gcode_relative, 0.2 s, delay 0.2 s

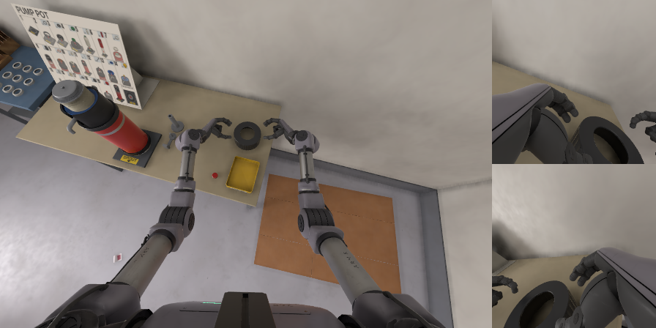R 653 -89 84, 6 85 -52, 100 -7 0, 60, tips 15 10 124, 24 84 125, 5 85 125, -11 40 65, -27 38 59. L 651 96 84, 7 -85 -52, -100 -8 0, 59, tips 15 -10 124, 24 -84 125, 5 -84 125, -11 -40 66, -27 -38 60. Base. Camera 215 1 789, 35 1 -94, 2 -100 0

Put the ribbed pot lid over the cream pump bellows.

T1 G91 G1 X0.1 Y3.7 Z-19.0 A0.0 B0.5 C0.0 S59.7
T2 G91 G1 X0.3 Y-2.6 Z-19.3 A0.0 B0.0 C0.0 S59.9
